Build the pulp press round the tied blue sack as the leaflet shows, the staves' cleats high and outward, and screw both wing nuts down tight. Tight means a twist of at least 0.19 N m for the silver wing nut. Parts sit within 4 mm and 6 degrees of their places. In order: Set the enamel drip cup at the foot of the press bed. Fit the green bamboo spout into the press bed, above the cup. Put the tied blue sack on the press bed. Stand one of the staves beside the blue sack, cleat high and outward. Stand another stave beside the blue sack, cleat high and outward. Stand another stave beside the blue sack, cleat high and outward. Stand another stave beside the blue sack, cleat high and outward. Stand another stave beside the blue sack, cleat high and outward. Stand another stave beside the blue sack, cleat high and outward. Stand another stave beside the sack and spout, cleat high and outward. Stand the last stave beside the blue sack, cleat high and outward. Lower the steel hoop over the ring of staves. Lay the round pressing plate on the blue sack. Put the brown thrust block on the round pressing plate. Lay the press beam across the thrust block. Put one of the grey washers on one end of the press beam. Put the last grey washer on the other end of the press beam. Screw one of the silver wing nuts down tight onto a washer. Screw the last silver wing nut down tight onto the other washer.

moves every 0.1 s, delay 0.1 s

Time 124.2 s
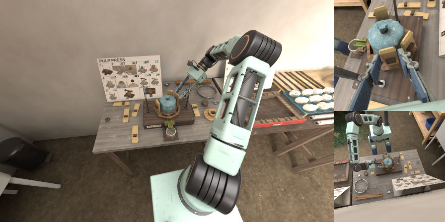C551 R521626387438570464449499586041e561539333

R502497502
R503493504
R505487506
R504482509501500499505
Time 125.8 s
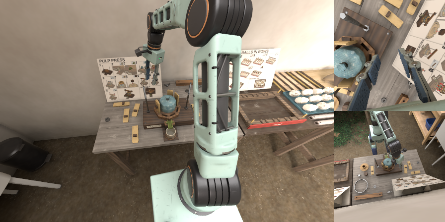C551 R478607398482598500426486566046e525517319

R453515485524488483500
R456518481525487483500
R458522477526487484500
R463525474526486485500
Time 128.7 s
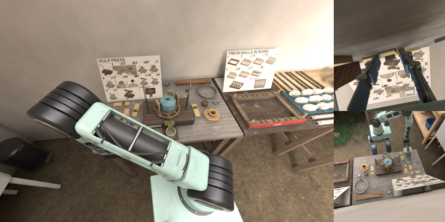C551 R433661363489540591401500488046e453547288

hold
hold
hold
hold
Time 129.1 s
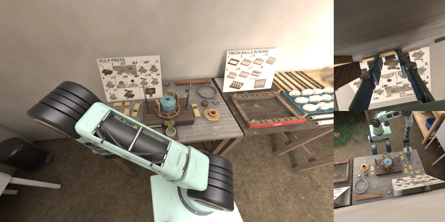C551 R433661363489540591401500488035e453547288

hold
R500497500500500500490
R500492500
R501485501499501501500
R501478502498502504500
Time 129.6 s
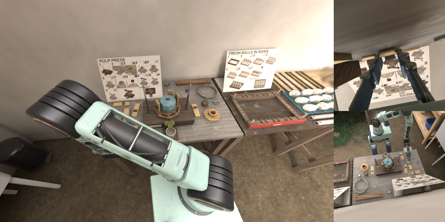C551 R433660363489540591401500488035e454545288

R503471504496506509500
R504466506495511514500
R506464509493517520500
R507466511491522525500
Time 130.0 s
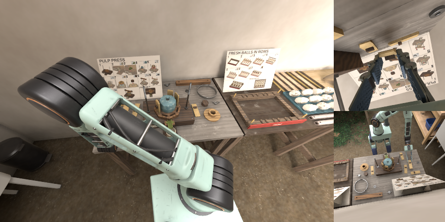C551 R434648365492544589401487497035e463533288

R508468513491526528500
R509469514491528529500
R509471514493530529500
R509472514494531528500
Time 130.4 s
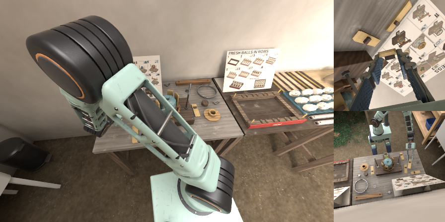C551 R438633370504555583420452536035e476520290

R509475514495533527500
R510477515496534526500
R510479515497535524500
R510481514498535523500
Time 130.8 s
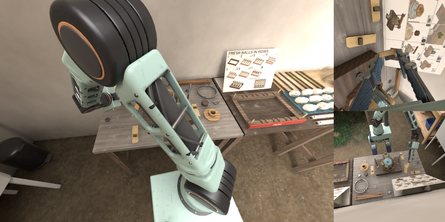C551 R442622376518566573473432569035e485515292

R510483514499537522500
R511485515500538521500
R512488514501539520500
R513491513502538519500
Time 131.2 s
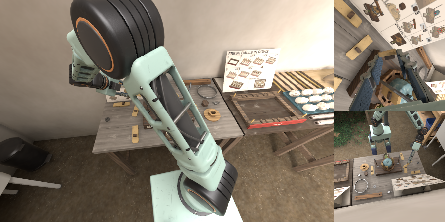C551 R445615382529575559528434570035e486517297

R513491512504539518500
R515493511504539516500
R515494510504540515500
R517495510504541515500
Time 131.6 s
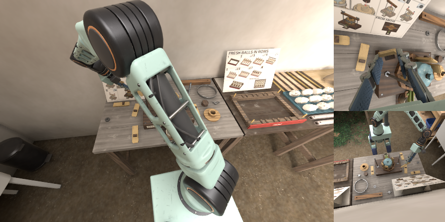C551 R452610388537584540582450529035e486520303

R517496509505541514500
R518496507505542512500
R518496507505542511500
R518497507506542509500
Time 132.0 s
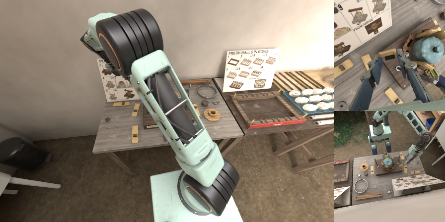C551 R459608391538590522590469470035e486524309

R519498506506543508500
R519498505505543506500
R520497505504543505500
R520498505504543503500
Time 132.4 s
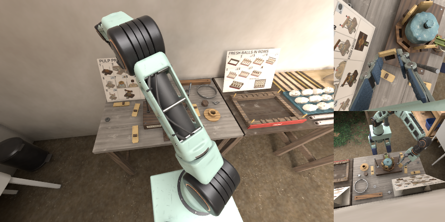C551 R467607394535593505556483419035e487528316

R520499504504544501500
R519499504503543500500
R520500504503543498500
R521500503502543496500
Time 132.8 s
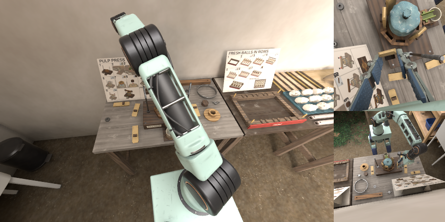C551 R476606396530595489495489401035e489534323

R520501502501542495500
R520502502501540494500
R519505500500535494500
R517509498500529494500
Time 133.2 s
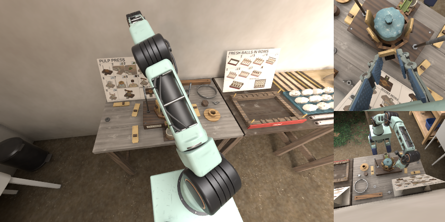C551 R485607397525593473437494423035e493542332

R514514495500521495500
R511518493500513497500
R507518493500507498500
R504517494
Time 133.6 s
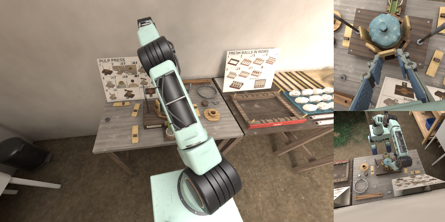C551 R491613395520591465415499448035e495543334

R502513496
R501507498
R500503500
hold
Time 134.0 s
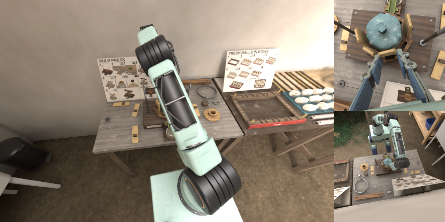C551 R492618393520591464413500450035e494542333

hold
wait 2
R500501500
R501502500501500500500
R501503501
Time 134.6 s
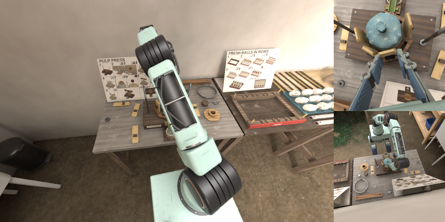C551 R492619393520591465413500450035e494542333

R500504501
R500507500
R500509500
R500510500
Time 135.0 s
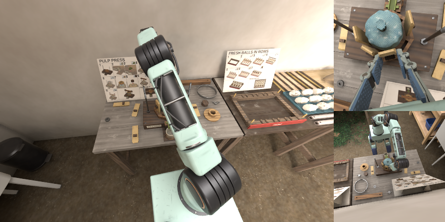C551 R493621394520592465413500450035e494542333

R500512500
R500512500
R500509500
R500504500
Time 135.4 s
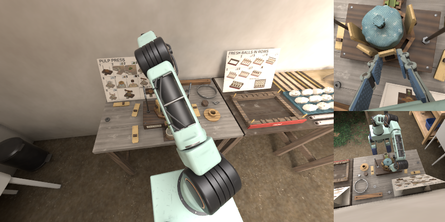C551 R493626394521592465413500450035e493544333

hold
hold
R500502500500500501515
R500502500500500501506
hold
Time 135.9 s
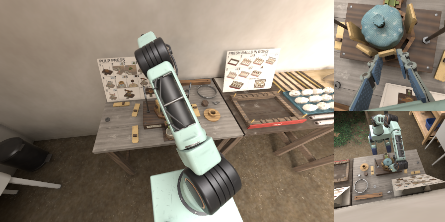C551 R493627394520592465413500450035e493544334

hold
R499498500
R499496501
R498492502
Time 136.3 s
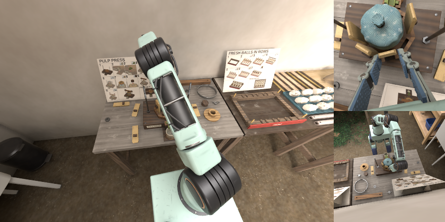C551 R492627394520592465413500450041e493544333

R498487504
R496483505500499500500
R494480506501498501500
R488482507502496504505
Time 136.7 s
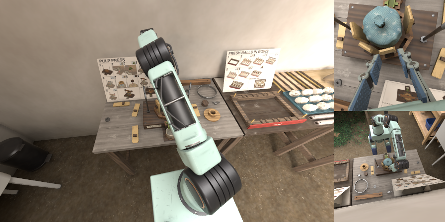C551 R491622395520592466414500449041e494544334

R480490507503492509500
R470502508506487514500
R461514507508483518500
R456521506510480521500
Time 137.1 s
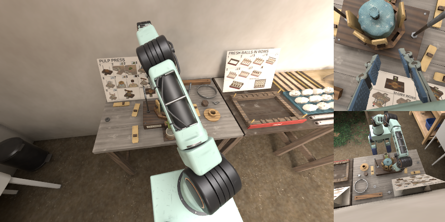C551 R485617398514595471419494442046e494541332

R454526506512479523500e509480489
R452526506513480525500
R452524507513480527500
R453522506512479528500
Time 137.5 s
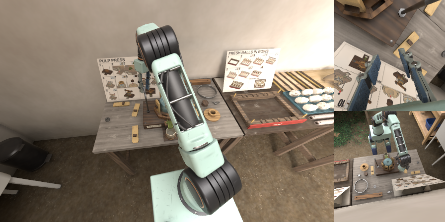C551 R465626401489598486444483419046e497535329

R454521503512479528500
R456522501513479527500
R458524499513479525500
R464526498512481521500
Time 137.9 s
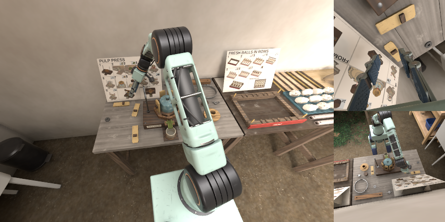C551 R443637402450587494485484402046e506536334

R472527497510485517500
R482523497507491511500
R491517498504495506500
R496510499502498503500
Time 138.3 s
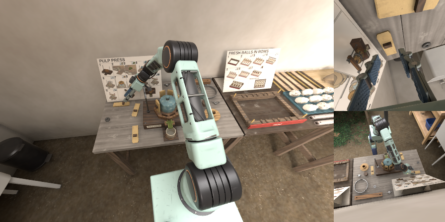C551 R430648401432573492509498400046e512547342

hold
hold
hold
R501503500
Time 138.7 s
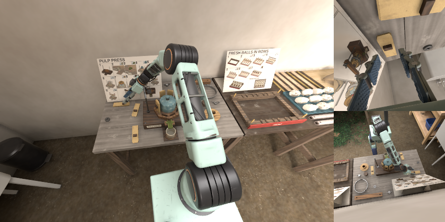C551 R429650401431572492511500401046e513550344

R501507501
R500512501
R500516500501500500500
R500517500
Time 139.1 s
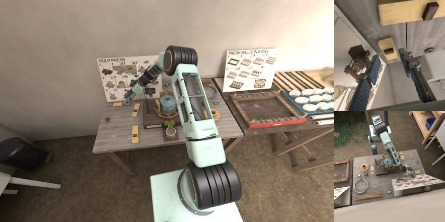C551 R429654401431572492511500401046e513552344

R500515500
R500511500
R500506500
hold
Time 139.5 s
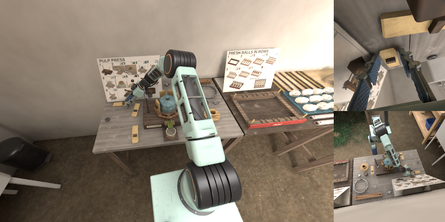C551 R429660401431572493511501401046e513555346

hold
R500500500500500500481
hold
hold
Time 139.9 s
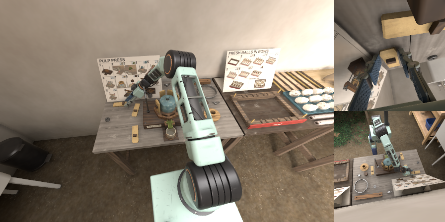C551 R429660401431572493511501401038e513556346

hold
hold
hold
R500497500
R500493500
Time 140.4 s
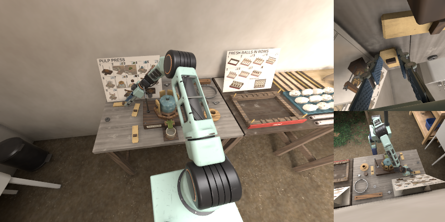C551 R429660401431572493511501401035e513556346

R501485499499500499500
R503478498498501497500
R509471497497502494500
R515466495495503490500
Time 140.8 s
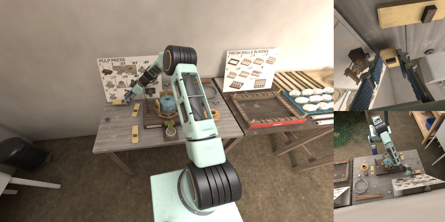C551 R430652401433574492510499401035e512551344

R524462492492505484500
R531460490491507479500
R536460490491509475500
R540463491492509472500
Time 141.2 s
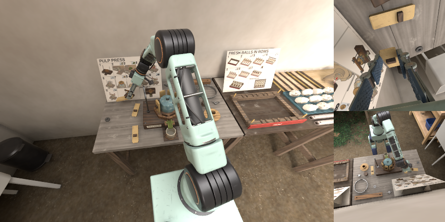C551 R442636397452587489499487401035e506537334

R542466494495508469500
R544469497497507467500
R544472498500504464500
R541476498501501463500
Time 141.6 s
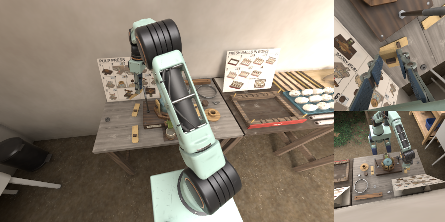C551 R458623395488598487482485403035e497531325

R535478492500499461500
R529479486498499461500
R522483479496500464500
R517490475495501469500
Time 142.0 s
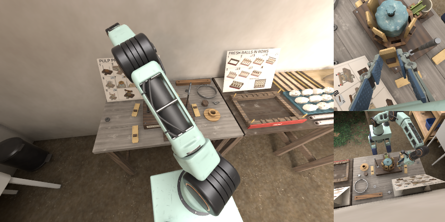C551 R473613392540591487476497403035e483538322

R514501478496501477500
R512510484497501486500
R510515490498501493500
R507516495
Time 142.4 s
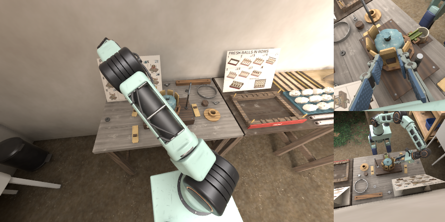C551 R480612383568571482474500403035e474545320

R504512499
R502508500
hold
hold
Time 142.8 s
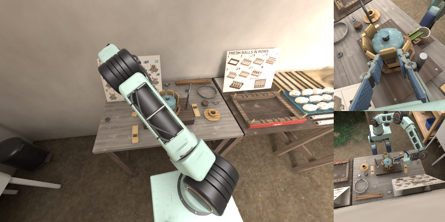C551 R482618381569569481474500404035e473546320

hold
R500501500
hold
R500502501500499501500
R500503501
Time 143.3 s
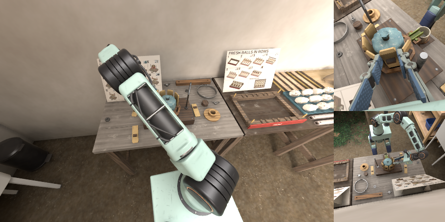C551 R482618381569570481474500403035e473546320

R500504500
R499506500
R499509500
R500511500
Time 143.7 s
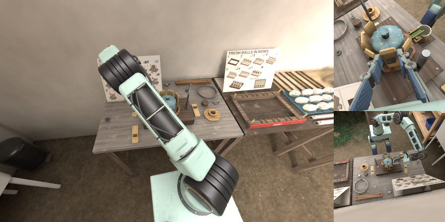C551 R482620382569570482475500403035e473546320

R500512500
R500511500
R500509500
R500505500
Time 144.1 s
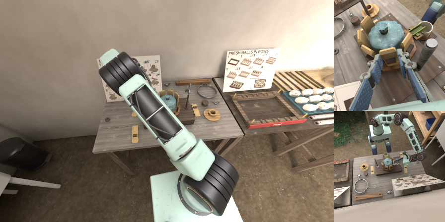C551 R482625382569570482475500403035e472548320

R500502500
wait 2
R500502500500500501515
R500502500500500501506
R500501500
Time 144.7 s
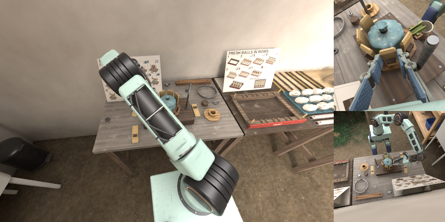C551 R482626382569570482475500403036e472548321

hold
R499498500
R498496501
R496493503
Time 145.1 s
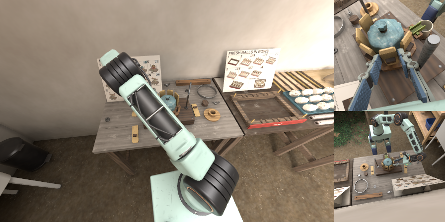C551 R482626382569571482475500403041e472548321

R493488505
R491484509500496501505
R490482513500491504500
R487482514500484508500
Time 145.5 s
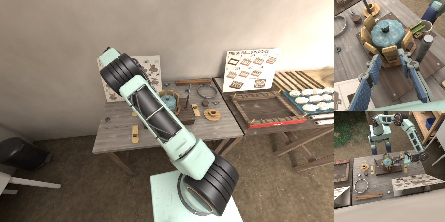C551 R479622383568571482475500403041e472549321

R482485513500476511500
R473487505500469512500
R464488496500466511500
R459490485498465509500
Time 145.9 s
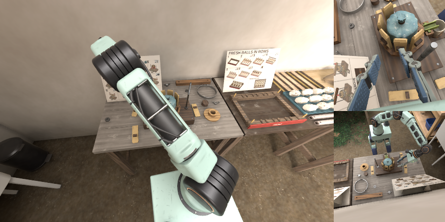C551 R471615389559580505510498401046e475537313

R458496475495465507500
R465505467492466505500
R475515461490467505500
R484523458489467505500
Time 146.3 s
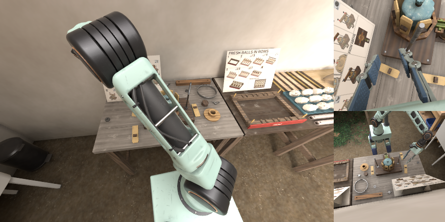C551 R454613379542587526559495420046e480522299

R492529456489467505500
R498535456489468505500
R502538456490469506500
R505539458491470506500
